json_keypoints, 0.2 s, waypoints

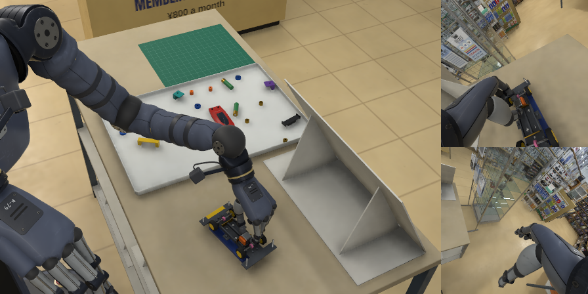R 472 -189 468, 0 0 -100, 100 0 0, 96, tips 15 -12 123, 21 106 124, 4 106 125, -13 107 122, -28 104 102. L 549 244 49, -3 -6 -100, -91 42 0, 10, tips 16 -30 124, 16 -65 125, 6 -45 63, -10 -43 56, -22 -42 51. Base. Camera 789 -418 1010, -30 65 -70, 91 42 0
{"right": {"points": [472.4, -189.0, 587.9, 414.3, -189.0, 467.9, 530.3, -189.1, 467.8], "thumb": [14.9, -12.1, 123.1], "index": [21.1, 105.7, 124.2], "middle": [3.9, 106.3, 125.3], "ring": [-12.5, 106.7, 121.6], "little": [-28.1, 104.4, 102.2]}, "left": {"points": [552.3, 251.7, 168.9, 535.4, 250.3, 49.2, 562.2, 237.8, 49.2], "thumb": [15.8, -30.5, 124.1], "index": [16.0, -65.4, 125.2], "middle": [6.5, -44.7, 63.0], "ring": [-10.1, -43.2, 55.9], "little": [-21.8, -41.5, 51.3]}, "base": [0.0, 0.0, 0.000]}

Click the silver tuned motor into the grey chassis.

{"right": {"points": [472.5, -189.2, 587.8, 414.4, -189.2, 467.9, 530.4, -189.3, 467.8], "thumb": [14.9, -12.0, 123.1]}, "left": {"points": [552.8, 251.5, 168.9, 533.6, 251.2, 49.2, 564.5, 236.7, 49.1], "thumb": [15.8, -27.5, 124.1], "index": [16.0, -69.4, 125.2], "middle": [6.5, -44.8, 62.9], "ring": [-10.3, -43.5, 55.7], "little": [-21.1, -40.7, 52.1]}, "base": [0.5, 0.1, 0.000]}
